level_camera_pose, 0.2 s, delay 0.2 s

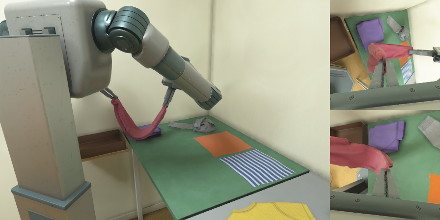R -10 398 1231, -37 93 4, 90 35 25, 5. L -294 340 1207, 69 71 16, 69 -71 17, 7. Base. Camera 1414, -1 33 94, 100 3 0
R498599558463593504590535525005 L427585552569571516569429517007 B500500500

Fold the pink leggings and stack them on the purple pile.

R498599558463593505590535525007 L427585552569571516569429517008 B500499505
